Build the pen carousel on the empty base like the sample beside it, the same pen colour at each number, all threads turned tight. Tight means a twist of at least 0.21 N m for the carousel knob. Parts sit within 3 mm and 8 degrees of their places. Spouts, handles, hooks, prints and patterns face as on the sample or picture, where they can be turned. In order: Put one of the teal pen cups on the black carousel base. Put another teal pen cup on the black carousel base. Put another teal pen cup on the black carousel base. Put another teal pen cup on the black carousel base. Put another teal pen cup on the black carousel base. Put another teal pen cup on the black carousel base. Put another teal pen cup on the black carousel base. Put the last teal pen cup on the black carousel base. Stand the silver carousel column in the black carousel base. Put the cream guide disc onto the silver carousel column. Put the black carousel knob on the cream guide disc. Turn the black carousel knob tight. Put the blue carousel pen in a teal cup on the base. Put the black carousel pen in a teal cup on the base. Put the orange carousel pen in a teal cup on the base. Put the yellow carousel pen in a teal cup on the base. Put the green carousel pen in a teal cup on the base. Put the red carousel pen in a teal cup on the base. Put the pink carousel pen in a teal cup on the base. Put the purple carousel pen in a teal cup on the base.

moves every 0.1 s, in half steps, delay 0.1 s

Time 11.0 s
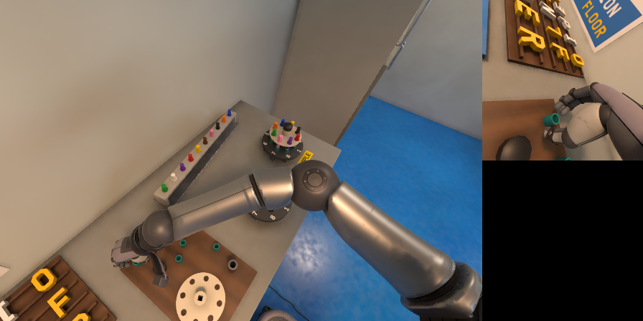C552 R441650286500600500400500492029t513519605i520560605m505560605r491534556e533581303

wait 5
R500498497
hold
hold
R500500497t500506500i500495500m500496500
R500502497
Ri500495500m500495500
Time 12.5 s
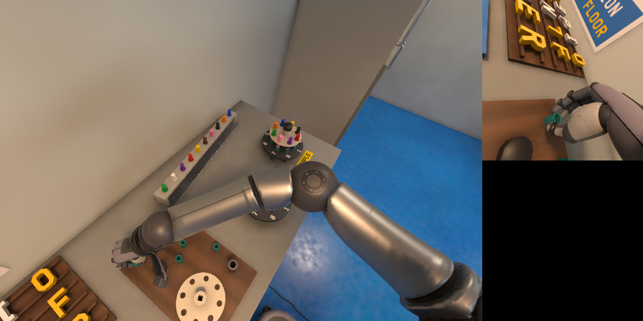C552 R441650286500600500400500491011t513528605i520550606m505552605r491534556e533581303

R501496499t500500499i500495500m501500500
R504480499t500504498i500499499m500499499
R511462503500504500500t501509497i499498498m500497498r500500498
R536440515500510500500t501510498
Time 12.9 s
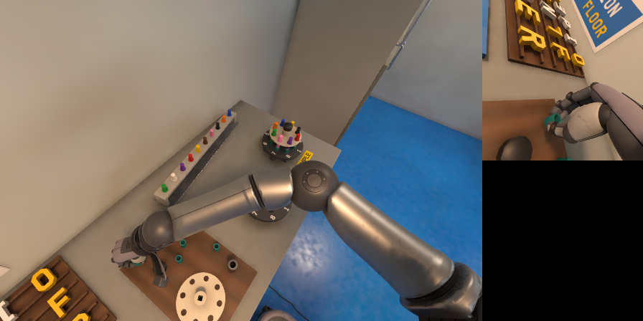C552 R442647287500600500400500492009t513529604i520550605m505551605r491534555e534580303

R564426530500514500500t501507498r500500497
R592426545500518500500e590434552
R611430554500520500500i500496499r500500498e610440556
R624438559500522500500t500507498r500500498e626452555
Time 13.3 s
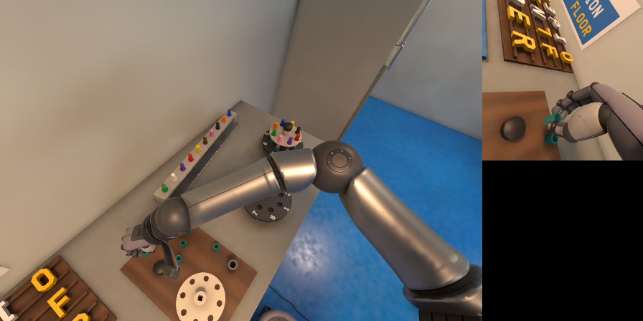C552 R453638292499600500400499500009t513529604i520550605m506551605r491534552e545570310

R628444561501524499500t501508498m500496499r500500498e633462548
R631450561500524497500i499496499r500500498
R632452562500524497500m499495498r500500498
R632452562499522499500r500501498
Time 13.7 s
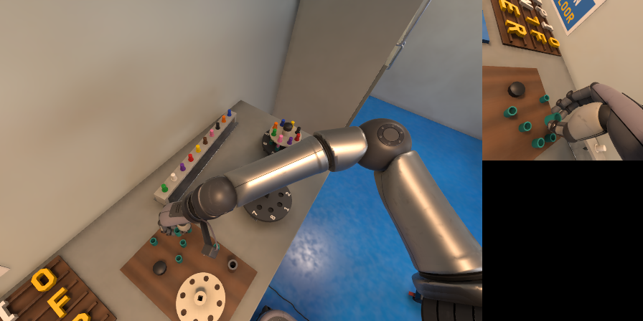C552 R472630302500600500401500513008t513529604i520550605m505551605r491534550e566565317

R632452562500522500500r500501498
R632454562500522500500
R632454562501522499500e650540496
R630454562500524497500m500496499r500501499e643558489
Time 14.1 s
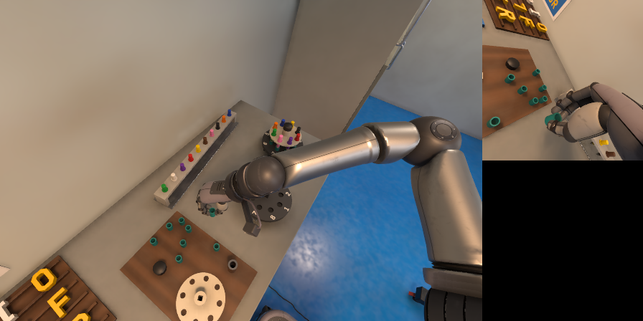C552 R493622312499600500403499524008t513529604i520550605m505551605r491535548e589566319

R630454562500522497500e636570479
R631454564499522499500
R632460565499522499500
R632476565499522499500
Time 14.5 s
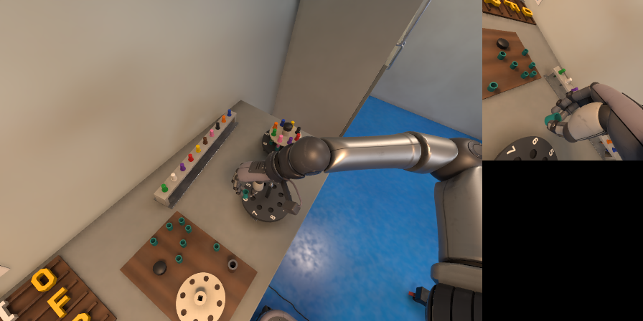C552 R513615322499600500407499536008t513529604i520550605m505551605r491536547e610578315

R630498562500522497500
R617534557500522497500
R600568548500522497500
R575600536500522497500
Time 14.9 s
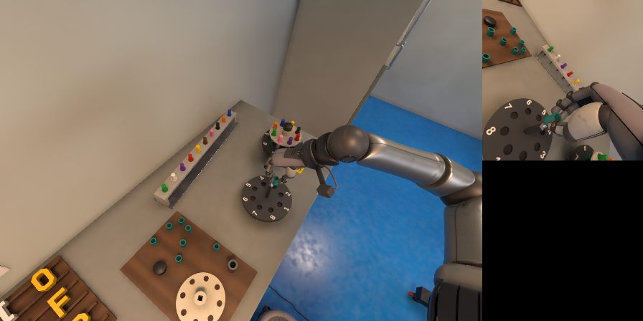C552 R531618331499600500411500547008t513529604i520550605m505551605r491536547e623594306

R552618526501522499500
R529614514501518499500
R515594505501514499500
R506560500
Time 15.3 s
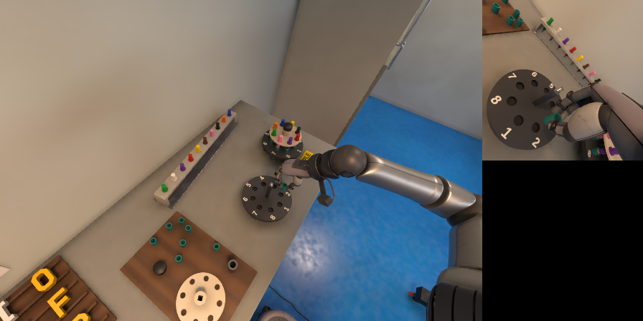C552 R538637335500600500417500556008t513529604i520550605m505551605r491536547e628600300

R501532499500506500500
hold
hold
R499500499500500500500
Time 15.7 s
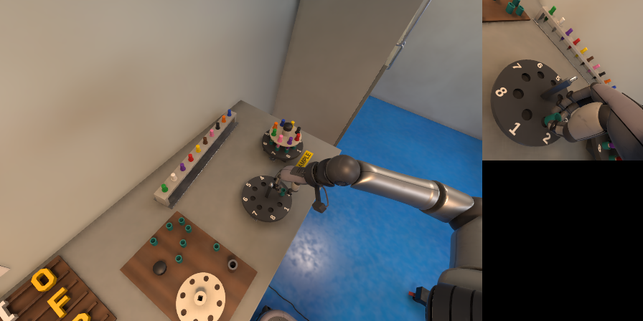C552 R538639335500600500418500558008t513529604i520550605m505551605r491536547e629601299

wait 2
R499504501506500503500
R499508501508500506500
R499512501
R499510499
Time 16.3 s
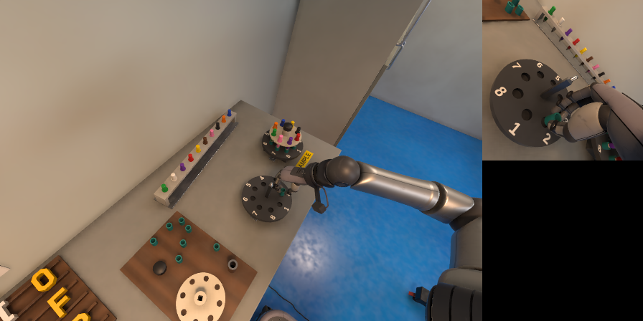C552 R538640335498600502418497557008t513529604i520550605m505551605r491536547e630602298

R499510499
R499512499
R499514499
R499514499
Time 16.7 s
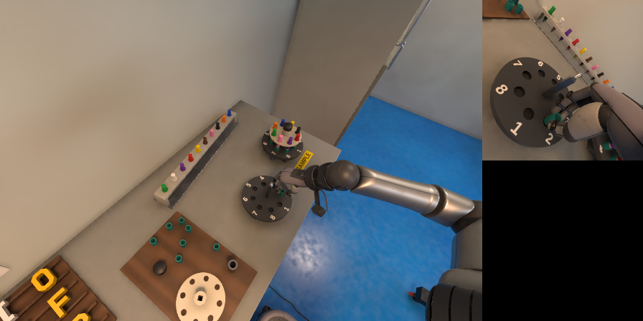C552 R538642335497600503418496557008t513529604i520550605m505551605r491536547e630602298

R499510499
hold
hold
hold
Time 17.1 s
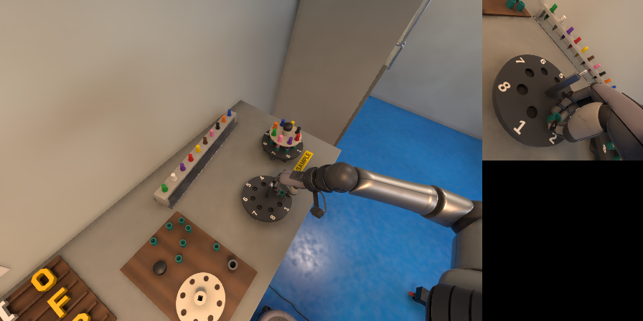C552 R538644335497600503418496557008t513529604i520550605m505551605r491536547e630602298

hold
hold
R497500500
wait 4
Rt500504499i499498499m500498499
R499500499t500501500i500499500m500499500
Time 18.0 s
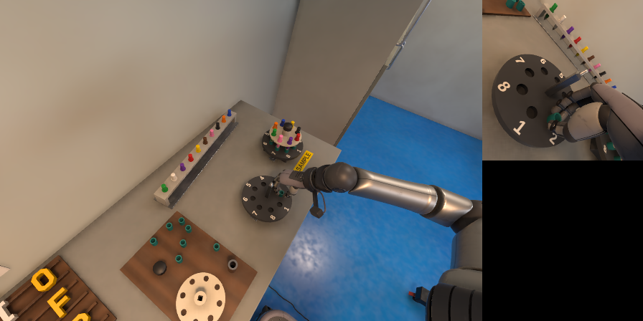C552 R538644335497600503418496557008t513529604i520550605m505551605r491536547e630602298

Rt500499500i500502500m500502500
R497498500t500497500i500503500m500503500
R497488500t500496500i500504500m500504500
R494472505t500497500
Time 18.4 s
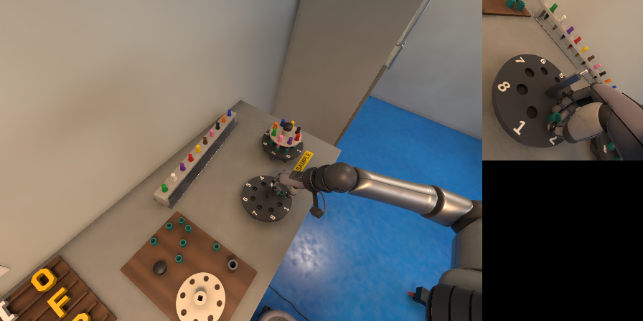C552 R538644335497600503418496557014t513526605i520553605m505554605r491536547e630602298

R484456524500498500500m500501500r500499503
R468444541500496500500t500499500i500501500r500499504
R436442549r500499505
R407444547500494500500r500499505
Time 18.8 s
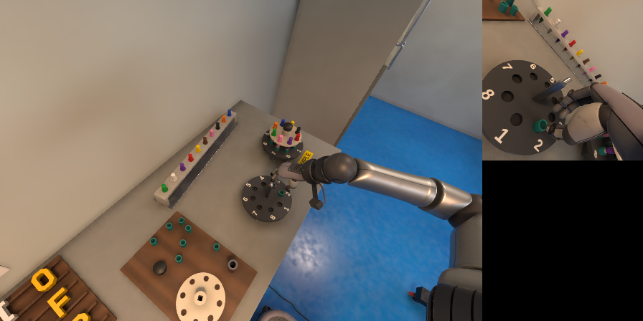C552 R532635341497600503417496556018t513524605i520555605m505555605r491534552e626597303

R380458527499494499500r500499504
R365474506499492499500m501500500
R358490486
R357502470500494500500
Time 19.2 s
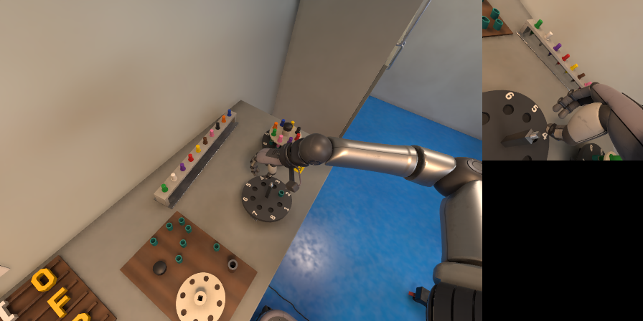C552 R515631343498600502415497553018t513524605i520555605m505555605r491534555e609580315

R356510460501492499500
R356514454499492499500
R354516453499492499500
R354518450499492499500
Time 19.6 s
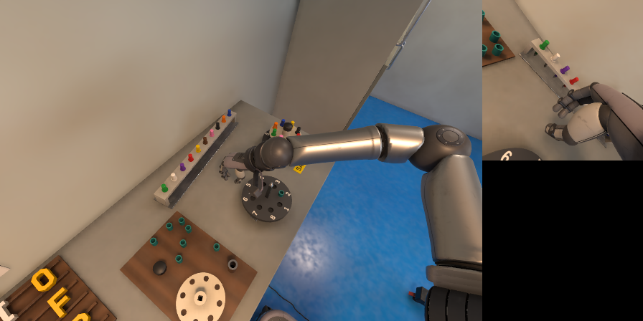C552 R493633338499600502414498550018t513524605i520555605m506555605r491534555e586568319

R355518447500492500500e352488488
R357518445500492500500
R362518438499492501500
R369520428499492501500
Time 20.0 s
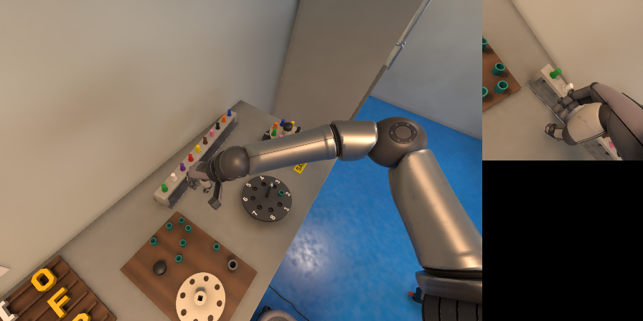C552 R471636330500600501412499547018t513524605i520555605m506555605r491534555e563566317

R391522413499492501500
R415524401500494500500e411514463
R451522404500494500500
R477516417
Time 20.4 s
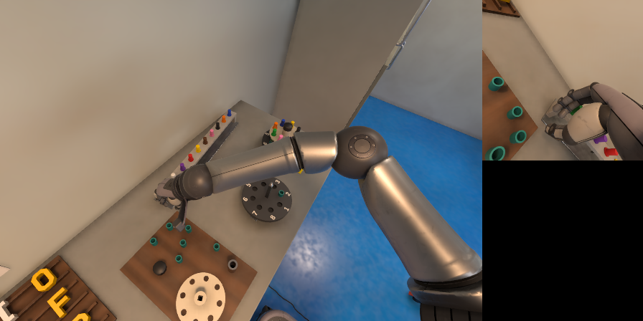C552 R456640317500600500410500543018t513524605i520555605m506555605r491534555e548568311

R495510445
R501504469
hold
hold
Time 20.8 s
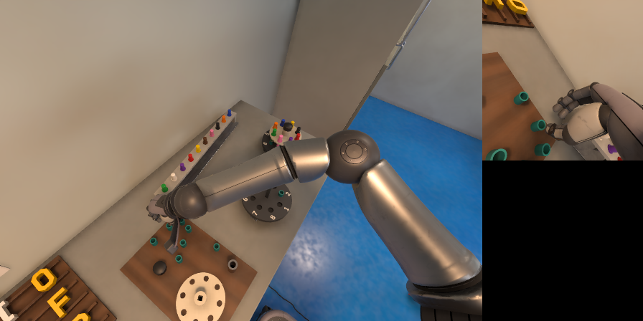C552 R456642310500600500409500542018t513524605i520555605m506555605r491534555e546567310

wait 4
R503498497
hold
hold
hold
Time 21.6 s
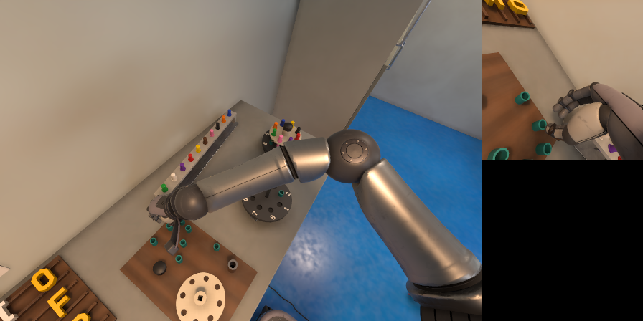C552 R456642310500600500409500542018t513524605i520555605m506555605r491534555e546567310

hold
R503510497t500494500i500505500m500505500
R504522496
R504534496
R503536497i500502500
R503534497
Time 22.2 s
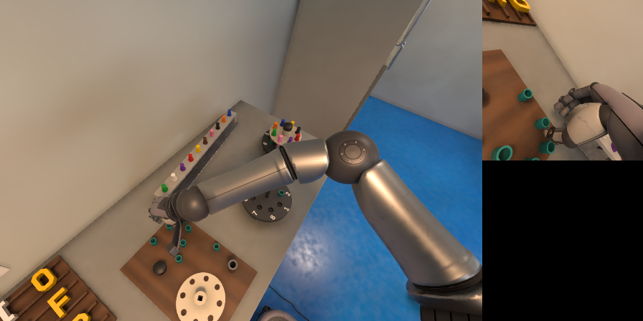C552 R457645310500600500409500542028t512519605i520559605m506559605r491534555e545569310

R503528497
hold
R500508497
hold
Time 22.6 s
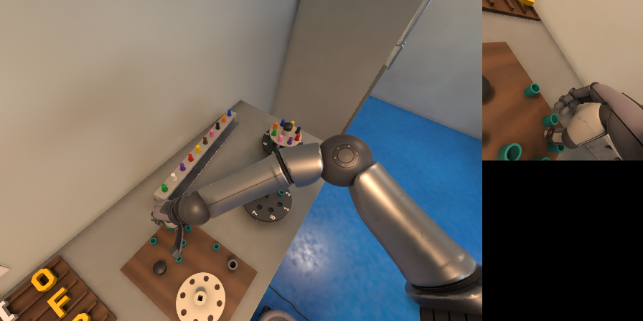C552 R457649310500600500409500542029t512518605i520560605m506560605r491534555e544571310

hold
hold
hold
R500500497t500506500i500495500m500494500
R500502497
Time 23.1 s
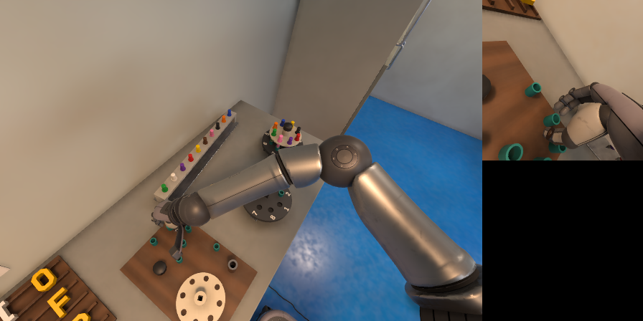C552 R457650310500600500409500542027t512519605i520559605m506558606r491534555e544571310

Rt500506500i500495500m500494500
Rt500505500i500495500m500494500
Rt500505500i500495500m500494500
Rt500505500i500495500m500494500
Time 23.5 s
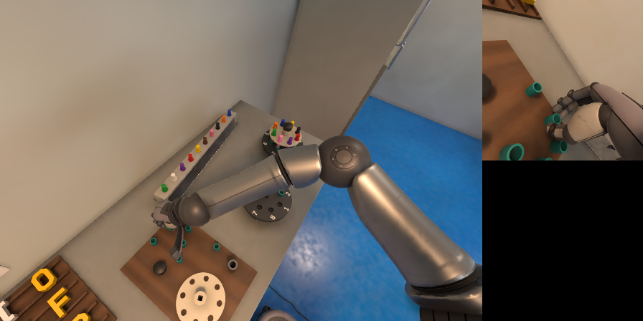C552 R457650310500600500409500542013t513526605i520552605m506551606r491534555e544571310

Rt500500499i500494500m500499500
R501496499i500494500
R501480499500498500500i500494500m499500499
R507458502500496500500t500504499i499499499m499496498
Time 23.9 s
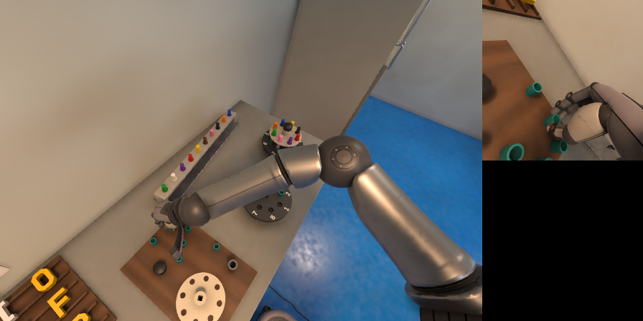C552 R457650310500600500409500542011t512525604i521547606m506550606r491534555e544571310

R525438512500490500500t501510498i499498498m499494498r500500499
R550426527500486500500t501508499i499500499m500496499r500500497e573466528
R579434546500482500500i499498499e599476538
R603446560499478499500i499497499
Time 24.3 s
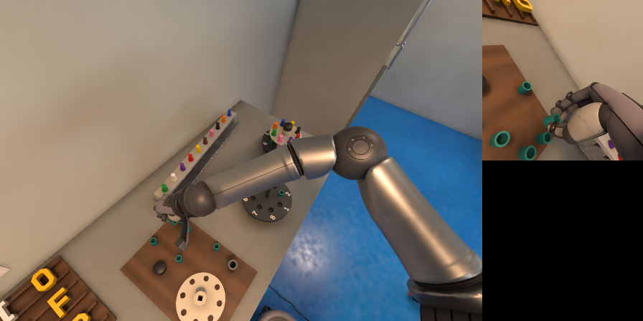C552 R462640313500600500407500537009t513527604i520548605m505549606r491534553e553566313

R618466570499476499500i499496499m500496498r500500498
R624480573500476500500t501507498
R626490573500476500500r500501498
R628496575500476500500e641536516
